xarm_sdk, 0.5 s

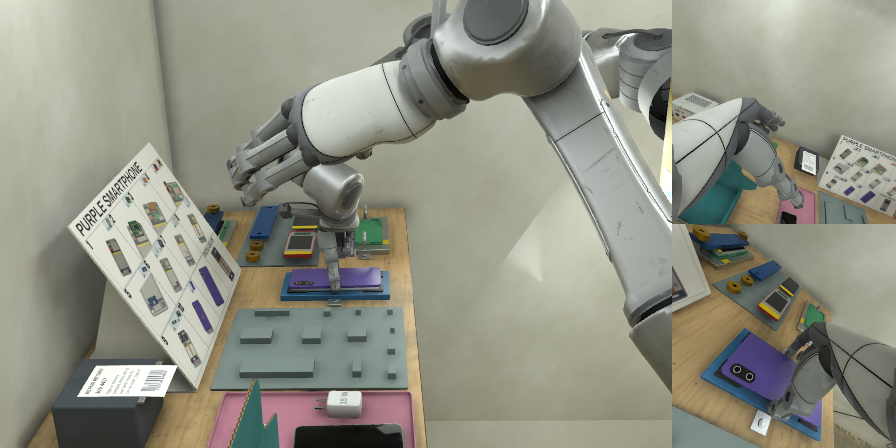R 596 -365 27, 0 3 -100, -6 -100 -3, 50, tips 11 5 134, 16 93 134, 7 49 68, -11 46 60. L 612 264 442, 33 -71 -62, -89 -45 5, 104, tips 9 10 133, 25 -112 135, 7 -113 135, -11 -113 131. Base. Camera 580 985 653, 1 -93 -36, -100 1 -4
right.set_servo_cartesian([596.0, -364.9, 27.4, -178.5, 0.1, -3.6])
right.set_gripper_position(407)
right.move_thumb(11.2, 5.3, 133.8)
right.move_index(16.4, 93.3, 133.7)
right.move_middle(6.6, 49.0, 67.5)
right.move_ring(-10.9, 46.4, 60.0)
left.set_servo_cartesian([611.9, 264.2, 441.6, 175.4, -51.3, -59.6])
left.set_gripper_position(850)
left.move_thumb(8.8, 9.9, 133.1)
left.move_index(24.9, -112.5, 134.8)
left.move_middle(6.5, -112.5, 135.3)
left.move_ring(-11.4, -113.3, 131.3)
base.move(0.0, 0.0, 0.0)

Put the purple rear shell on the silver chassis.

right.set_servo_cartesian([596.1, -364.9, 26.8, -178.5, 0.1, -3.6])
right.set_gripper_position(458)
right.move_thumb(10.4, 1.9, 133.6)
right.move_index(16.1, 98.0, 135.6)
right.move_middle(6.7, 49.0, 67.4)
right.move_ring(-10.9, 46.1, 59.8)
left.set_servo_cartesian([611.9, 264.4, 441.5, 175.4, -51.4, -59.6])
base.move(-0.1, 0.0, 0.0)
